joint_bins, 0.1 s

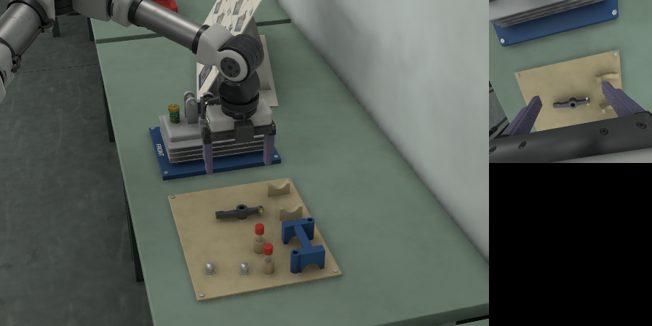R joints -46 105 101 110 83 79 47, 715 -42 943, 3 9 -100, 94 -33 0, 101. Torso joints 685. Base. Camera 82 -1001 1695, 47 69 -55, 83 -56 -1

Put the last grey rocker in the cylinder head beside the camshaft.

142 130 136 131 136 132 111 235 128 128 128 128
